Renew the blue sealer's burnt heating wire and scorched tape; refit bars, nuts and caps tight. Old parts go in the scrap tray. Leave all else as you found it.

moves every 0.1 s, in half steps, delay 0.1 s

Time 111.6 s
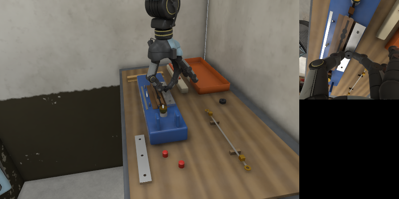C531 R507587420500600500578500562019t500476675i530611667m500518678r470610669e451439363

R500504502500398500500i500492505r500493504
R500502502500398500500i500492505r500492505e528494454
R500504502500398500500i500492505r500493504
R502500500500428500500i500492504
R502494502500470500500
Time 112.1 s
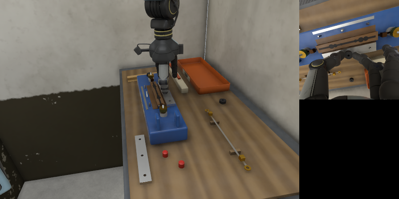C531 R507587420500600500503500600019t500476675i530599675m500518678r470599675e459440355

R502494502
Ri500498501r500498501
hold
hold
R502482502
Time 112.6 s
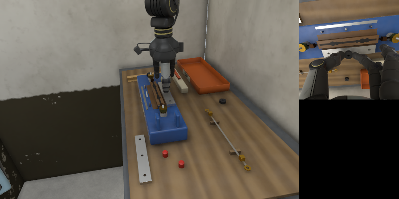C531 R507586421500600501501499600019t500476675i530595676m500518678r470597676e459439354

R505464495t500509497m500485494r500499500
R524464467500502500500m500486495
R547482437498506502500t500508498m500487495r500499500
R565494415500510502500m500488495r500498500
R566504410500512500500t500507498
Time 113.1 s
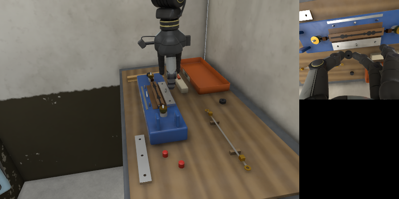C531 R515579409500600500505500600019t500476675i530595676m500518678r470595676e458435346

R564518409500510500500
R560538421498508500500m500489496
R544572444498506500500
R521596471500504500500
R508598491
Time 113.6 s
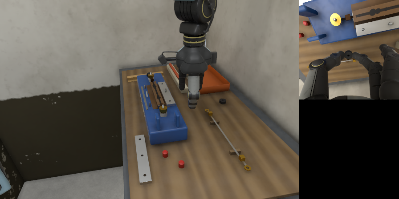C531 R527592391499600500512500599019t500476675i530595677m500518678r470594676e468441341

R502582498
R500556502
R500534502
R500516502
hold
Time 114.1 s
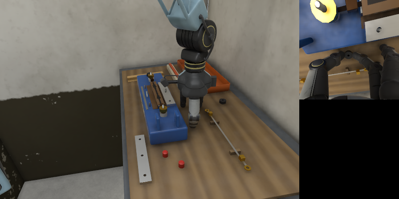C531 R528605390500600500512500599019t500476675i530595677m500518678r470594676e474448344

hold
R502504502
Rt500505498m500492497
Rt500502499m500497499
Rt500499500m500501500
hold
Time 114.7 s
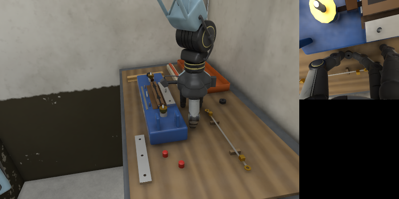C531 R527605391500600500512500599022t500475675i530595677m500520678r470594676e474448344

Rt500499500m500501500
Rt500499500
Rt500497500i500502499m500503500r500502499
Rt500495500m500505500
Rt500494500m500504500
hold
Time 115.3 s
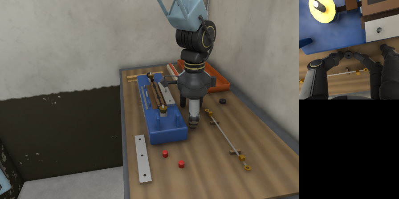C531 R527605391500600500512500599030t500471675i530596676m500524678r470596675e474448344

Rt500496500
hold
R502500502t500499500
R502486502t500501500
R502464502500502500500t500502501i500528481m500503500r500529482
R497434508500508500500t500500501m500500499
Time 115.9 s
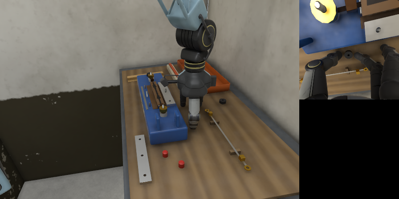C531 R528602391500600500512500599034t500468675i530598675m500525678r470597675e472445343

R491418515500518500500t500503499i500518488m500494498r500517489
R478434533500542500500t500502500i500508494m500501500r500506494
R467466549500564502500t500503500i500502498m500498500r500502498
R462484559498576502500t500501500i500502498m500504501r500503497
R462488559498578502500i500501499m500503501r500503497
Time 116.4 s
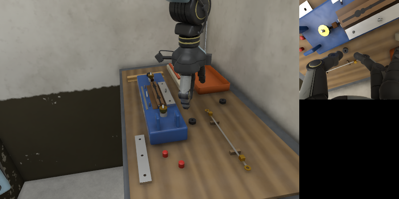C531 R522587398500600501546499589030t500471676i530623658m500524677r470621660e459437349

R462486559500578500500r500505496
R462488559500576500500
R462488557500574500500r500504497
R463488553500570500500r500501499
R473492540500554500500
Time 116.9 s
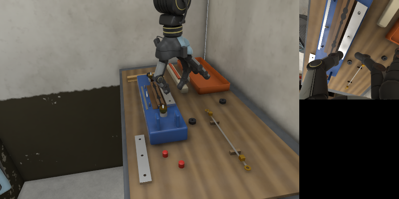C531 R512582413500600500593500537033t500471675i530625657m500527678r470625656e447436362

R483496528500536500500
R493500515500518500500r500502498
R499502506500506500500
hold
hold
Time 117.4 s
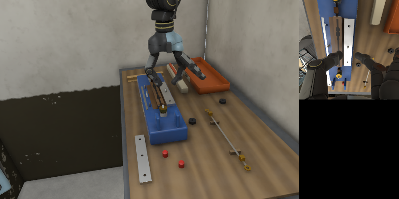C531 R508581418500600500599500514033t500471675i530625657m500527678r470623659e444435365

hold
R502508502m500498500r500502498
R502514502t500504500m500495500
R502516502
R502516502m500495500
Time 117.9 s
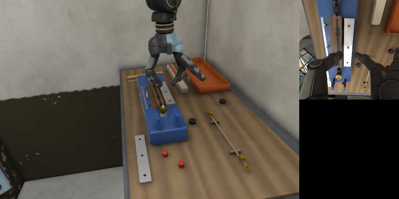C531 R508583418500600500599500514026t500473675i530625657m500523678r470622659e445436366

R502516500t500504501
R502516500t500504501
R502518502t500501500m500498499
R502522502t500503499i500497502m500493498r500501499
R502526502t500502500i500500501m500500501r500503497
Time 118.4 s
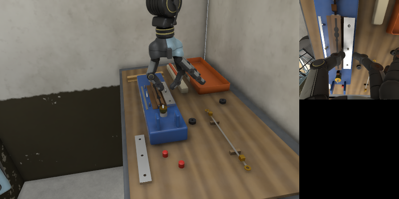C531 R508587418500600500599500514018t500477676i530624658m500518677r470622660e447438367

R502526502t500501500i500501499m500502501
R502518502m500503501r500504496
Rr500504496
hold
Rt500497502
Rt500499502m500498500r500503497
Rt500502501m500495500
